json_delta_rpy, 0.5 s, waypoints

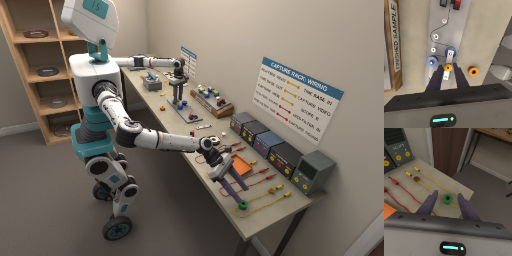R 432 -806 69, 38 -68 -63, -87 -49 0, 64. L 547 41 68, 0 1 -100, -95 -32 0, 34. Base. Camera -90 -1221 818, 43 70 -57, 87 -48 7

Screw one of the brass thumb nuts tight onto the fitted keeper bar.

{"right": {"position": {"x": 0.0, "y": 0.0, "z": -0.1}}, "left": {"position": {"x": -0.1, "y": -0.1, "z": 0.2}, "rotation": {"roll": 0.1, "pitch": 0.0, "yaw": -0.1}, "grip": 0.00}}
